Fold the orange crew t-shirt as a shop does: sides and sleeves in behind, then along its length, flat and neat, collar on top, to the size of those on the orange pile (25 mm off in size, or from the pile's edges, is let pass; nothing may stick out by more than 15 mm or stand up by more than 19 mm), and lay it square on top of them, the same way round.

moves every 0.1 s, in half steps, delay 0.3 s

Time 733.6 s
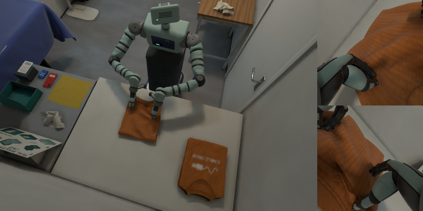C566 R455825394496599486474485405075t513496604i518583605m503583605e414800478 L495827372500600500532500595004t513469604i518452605m504452605e573777420

Lt501490496i500506497
Lt501494498i500504499
Lt502497499i500503499
L499502502t501498500m500500501
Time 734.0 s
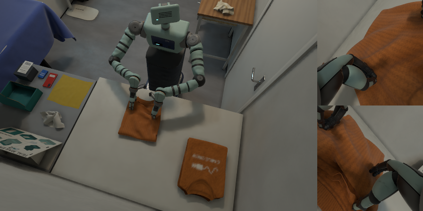C566 R454826394496599486474485404075t513495604i518583605m503583605e414800478 L495827372500600500532500595000t512463602i518457604m504455603e573777420

R499502502500500500500t500497500i500503500m500503500 Lt501499500i499502499
R499502497505500499500t501491498i500508498m500509499 Lt501500500i499500500m500499501
R498502492508500498500t501484493i500513494m500514496 Lt501501500
R498500492505500499500t500480488i500515491m500517492 Lt501502501i500499501
R498498492t498478482i500517489m500516490 L501502503t501502501m500498501
R500496493t499486487i500513490m500513490 Lt501502501
R499498495501500498500t500495495i500510492m500509493 Lt501502501
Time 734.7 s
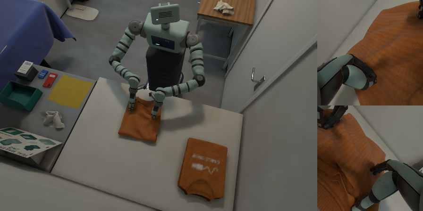C566 R454826393497599490474489404081t513487602i518591604m503591604e415799477 L495827372500600500532500595000t512464603i517456604m504456604e573778420

R497498494i500505495
R498498492502500501500
R498500492
R499500495 Lt501502501i500498501
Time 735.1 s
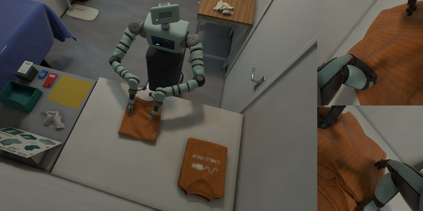C566 R454827391498600491474491404081t512469589i518608592m503608593e416798476 L495827372500600500532500595000t512465603i517456604m504455604e573778420

R499500495501500498500
R498500492
R500498493 Lm500499501
R499498495
